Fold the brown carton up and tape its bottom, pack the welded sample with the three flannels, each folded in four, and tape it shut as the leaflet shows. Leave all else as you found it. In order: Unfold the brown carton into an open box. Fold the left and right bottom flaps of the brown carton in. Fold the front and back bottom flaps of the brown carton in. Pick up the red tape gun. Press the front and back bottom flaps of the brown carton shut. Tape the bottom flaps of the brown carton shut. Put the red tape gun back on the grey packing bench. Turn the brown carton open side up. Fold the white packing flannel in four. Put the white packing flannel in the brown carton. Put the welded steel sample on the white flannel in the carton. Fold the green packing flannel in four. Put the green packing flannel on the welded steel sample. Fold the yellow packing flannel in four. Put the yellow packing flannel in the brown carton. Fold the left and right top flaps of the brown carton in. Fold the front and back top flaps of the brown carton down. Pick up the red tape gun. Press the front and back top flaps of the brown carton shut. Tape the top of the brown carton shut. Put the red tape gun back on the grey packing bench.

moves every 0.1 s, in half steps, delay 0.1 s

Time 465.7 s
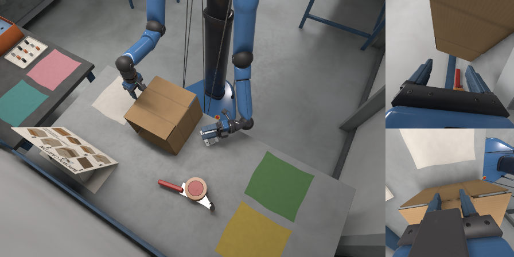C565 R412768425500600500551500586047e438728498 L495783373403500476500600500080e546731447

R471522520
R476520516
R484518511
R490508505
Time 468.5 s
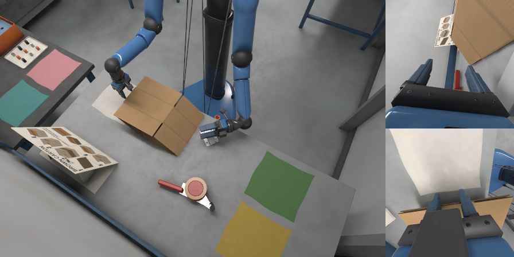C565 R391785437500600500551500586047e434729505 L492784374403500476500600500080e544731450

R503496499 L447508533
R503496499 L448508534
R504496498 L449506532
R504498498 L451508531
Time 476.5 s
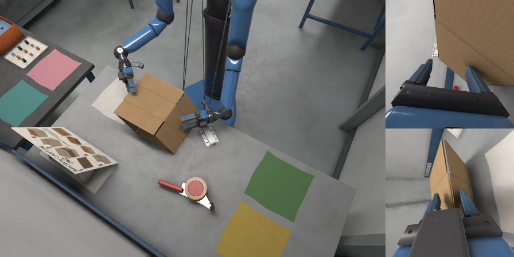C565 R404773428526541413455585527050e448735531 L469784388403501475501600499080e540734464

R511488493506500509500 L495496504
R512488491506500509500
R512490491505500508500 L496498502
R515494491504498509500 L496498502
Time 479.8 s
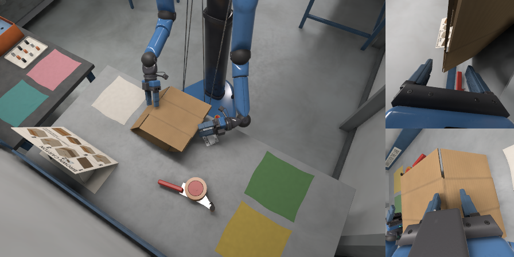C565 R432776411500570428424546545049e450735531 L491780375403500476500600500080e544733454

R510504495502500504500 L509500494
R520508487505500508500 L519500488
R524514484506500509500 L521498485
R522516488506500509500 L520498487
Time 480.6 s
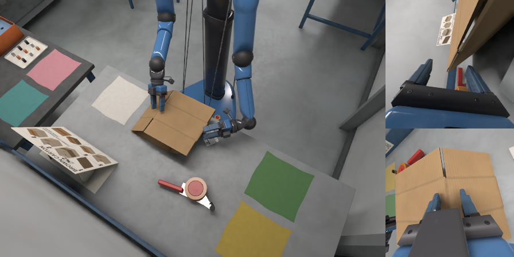C565 R438779406492572431420536548049e450735526 L498779371403500476500600500080e546731449

R523562493514498511500 L518500483
R520574494519498512500 L513502482502500501500
R517580496520498510500 L509504482
R498506487503500499500 L497510489 B500500500
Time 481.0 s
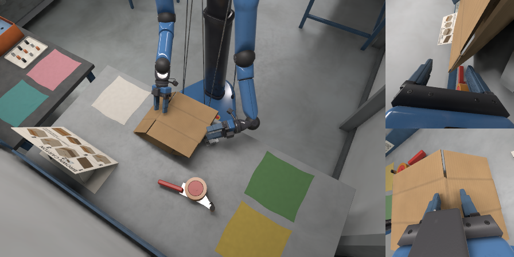C565 R442779404487571431418532548049e450734523 L502777370403500476500600499080e548729445

hold
hold
R499508502
hold
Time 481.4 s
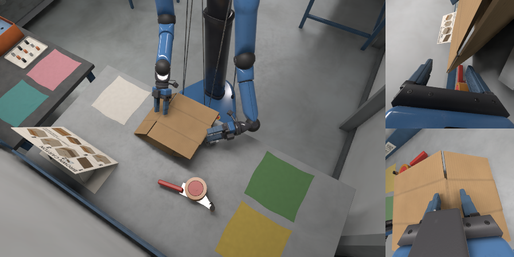C565 R442779401488571430418533548049e451735523 L502779368403500476500600500080e548730446

R497506508
R498506503
R498504499
R498504499502500501500
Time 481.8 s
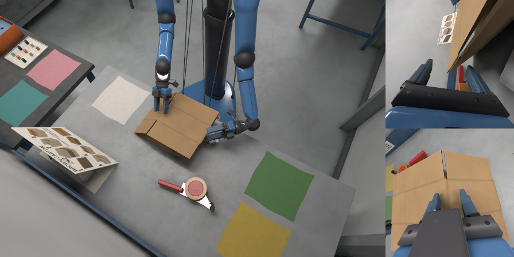C565 R442779403487571431418532548049e451735523 L502778369403500476500600500080e548730446

hold
hold
hold
hold
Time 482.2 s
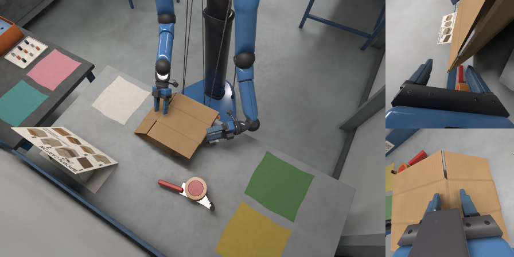C565 R442779402487571431418532548049e450735523 L502778369403500476500600500080e548730446

hold
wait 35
R497502501500500496500
R496500502502500489500
R491490506500498486500
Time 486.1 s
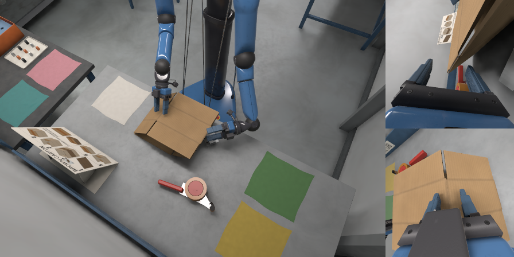C565 R442779402489572431419534548049e450735523 L502778369403500476500600500080e548730446

R485482509497498482500
R473474516494500482500 L497500501
R465470523492500483500 L496500502
R462472523491500485500 L492502505
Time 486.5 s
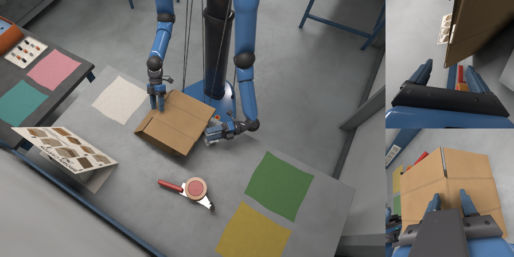C565 R439776405498571430423544546049e450735525 L502779369403500476500600500080e547730445

R459476524491500485500 L489504507
R457478523491500485500 L486504508
R456482525491500485500 L483504508
R456486525491500485500 L482506510
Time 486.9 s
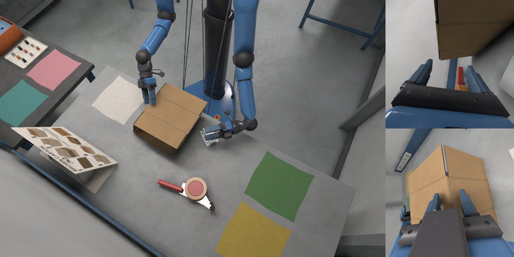C565 R430770410507565425429556542049e450735530 L499779370403500476500600500080e547730447

R455490526489500484500 L479508511
R455494526489502484500 L477508511
R455498526492502483500 L475508513
R457500528492500483500 L475508513
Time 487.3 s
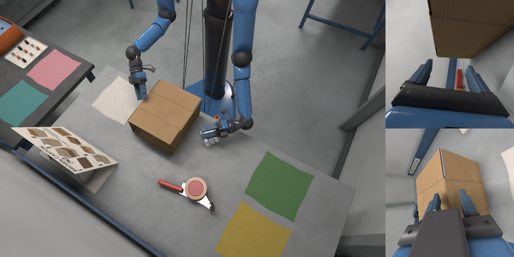C565 R420767416514558419437568538049e451735533 L495781372403500476500600500080e545731449

R455502526491500485506 L475508513
R456508525489500484500 L475508513
R457514523488500481515 L475508513
R457518523488500481500 L474508512
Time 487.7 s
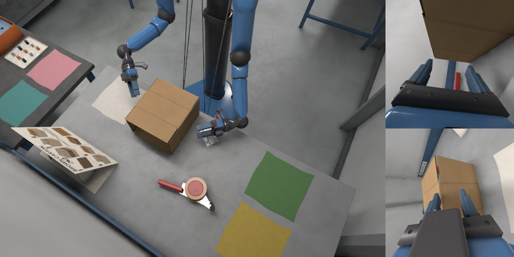C565 R409769422523548415448580531050e450735532 L488783375403500476500600500080e543732451

R459520521488500481516 L475508513
R459524521488500478500 L477508511
R461524521488500478506 L479506511
R468526518487500475500 L482506510
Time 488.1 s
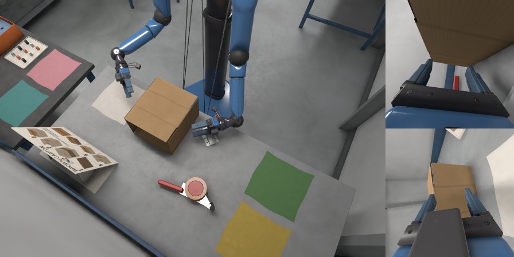C565 R399774427530535411462590522079e444735528 L483785378403500476500600500080e542732452

R475530513485500472500 L482506510
R487534506483500471500 L485504509
R497534501483502471500 L490504505
R503530499485502474500 L492502502
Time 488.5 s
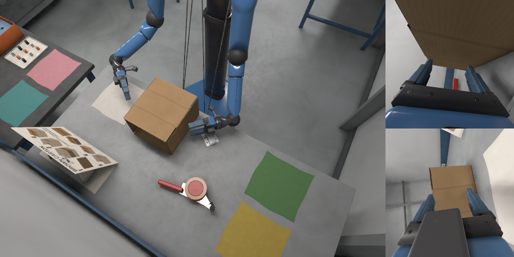C565 R395780430535516408483598510080e435733523 L479786380403500476500600500080e541732453

R506528499488500478500 L494500501
R506522499491500485500
R503514499495500490500
R503506499497500493500
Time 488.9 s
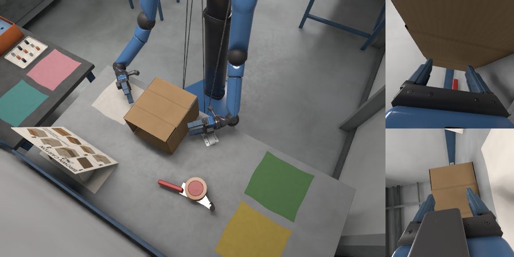C565 R395786429536502407498600501080e424730516 L478786380403500476500600500080e540732453

hold
hold
hold
R504500498 L499500502
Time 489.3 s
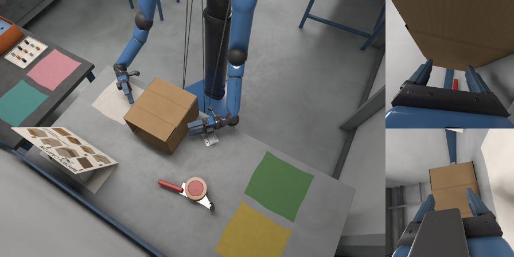C565 R396786429536500407500600500080e422728514 L478786380403500476500600500080e540732453

R509500494 L496500502
R515500491 L496500502
R522500488 L493500503
R526500485 L492500505
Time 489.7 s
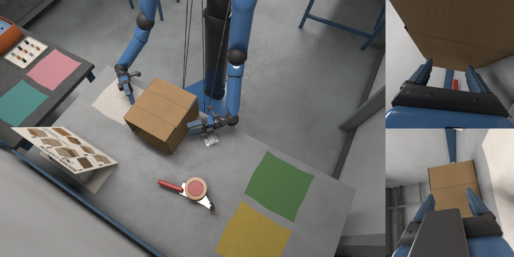C565 R398786428536500407500600500080e423729514 L477786380403500476500600500080e540733454

R529500483 L492498505
R529500483 L492498505
R528500482 L492500505
R530500481 L492500505
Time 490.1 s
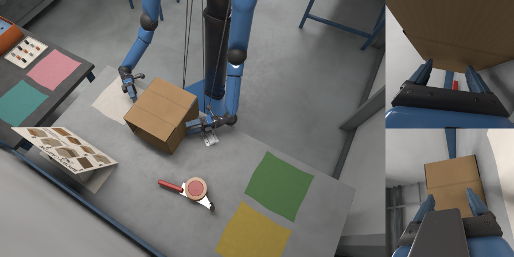C565 R405786424536500407500600500080e428731515 L475786381403500476500600500080e540733455

R529500483 L492500505
R526500485 L492500505
R523498486 L492500505
R518500490
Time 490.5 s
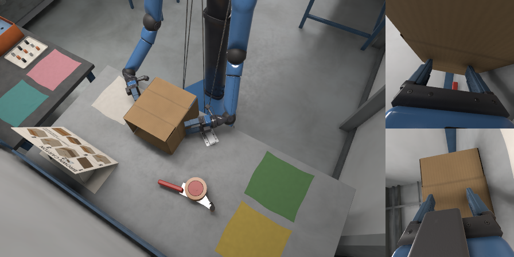C565 R411786420536500407500600500080e432731515 L474786382403500476500600500080e539733456

R513500494 L496500502
hold
hold
hold
R505488496503498499500 L495486504504500498500
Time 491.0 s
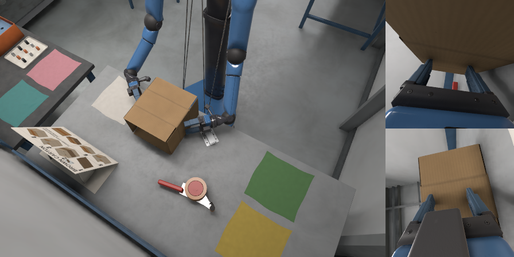C565 R412786419535500406500600500080e433732515 L474786382403500475500600500080e539733456

R505474496507498497500 L495474504508500495500
R504464498511498493500 L495464504511502493500
R504460498518498490500 L493460503516502489500
R501462494522500488500 L491462499522502488500
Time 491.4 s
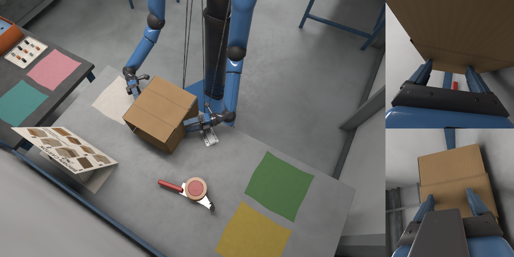C565 R412782418536504407503600505080e437733520 L473781382403505475503600505080e540734463

R500466493526500485500 L489464498526502485500
R500470493528498485500 L489468498527500484500
R500474493528498485500 L491472499527500484500
R502476497528500485500 L493474500528502485500
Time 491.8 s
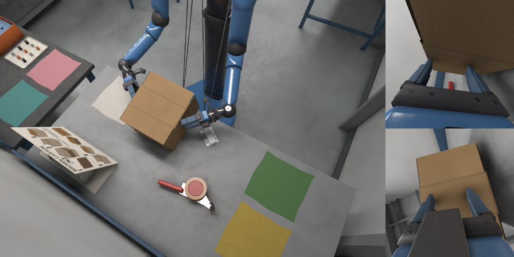C565 R411775418537515408513597521080e442734524 L473774381404518477513597521080e541735469

R501478498528500485500 L493476503528502485500
R501480498528498485500 L493478503527500484500
R502482497528498485500 L494482501527500484500
R498486499527500484500 L497484498528500485500
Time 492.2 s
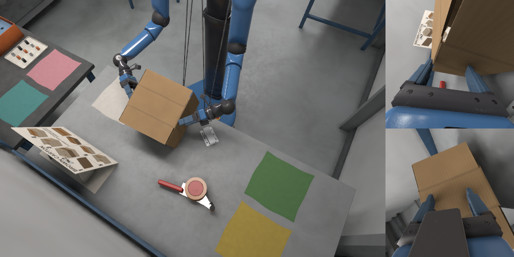C565 R411769417540531414525587543080e442734524 L471769381408536483526587543080e541735469

R498488499527500484500 L496488500528500485500
R498490499527500484500 L497492501527500484500
R500494500527500484500 L497492501526500485500
R500496500527500484500 L497496501527500486500
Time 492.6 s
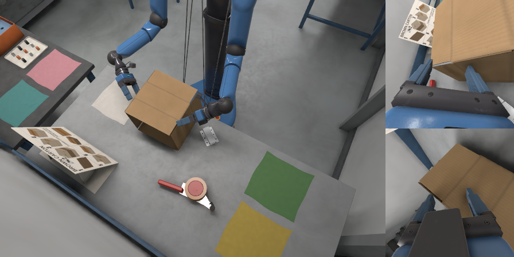C565 R411766417544542420534574558080e439734521 L471766381413548491535574558080e539734464

R500498500527500484500 L496500502528500485500
R500502500527500484500 L496504502528500485500
R500506500527500484500 L497506501528500485500
R500508500528500482500 L499508502527500484500
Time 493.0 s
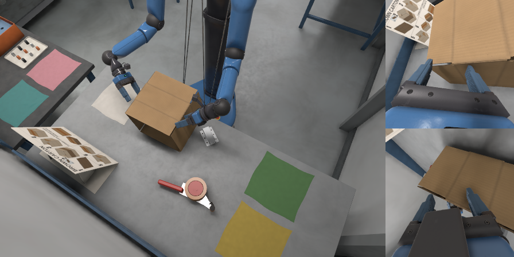C565 R410766417550553432543553573080e435732516 L470766381420560504543553573080e537733456

R502510501528500482500 L498510503527500484500
R502512501527500484500 L498514503527500484500
R501514503527500484500 L498514503527500484500
R501518503527500484500 L499518502528500485500
